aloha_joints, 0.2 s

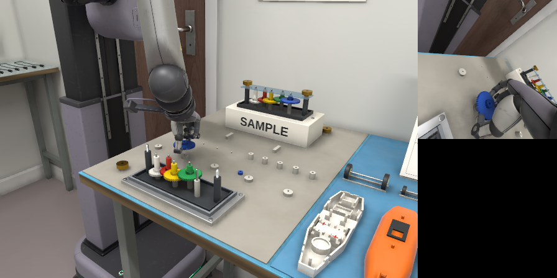R joints 117 10 -5 104 -132 45 14, 372 -142 24, 0 0 -100, -34 94 0, 26, tips 13 13 91, 13 66 91, 6 37 53, -8 35 48. Torso joints 791. Base. Camera 822 -649 342, -55 73 -40, 80 60 0
[2.042, 0.167, -0.095, 1.823, -2.301, 0.779, 0.247, 0.33, 0.013, 0.013, 0.091, 0.013, 0.066, 0.091, 0.006, 0.037, 0.053, -0.008, 0.035, 0.048, 0.791, 0.000, 0.000, 0.000]

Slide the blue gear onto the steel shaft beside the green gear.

[2.103, 0.168, -0.111, 1.842, -2.328, 0.808, 0.287, 0.14, 0.013, 0.019, 0.090, 0.014, 0.060, 0.090, 0.006, 0.038, 0.053, -0.008, 0.035, 0.047, 0.791, 0.000, 0.000, 0.000]
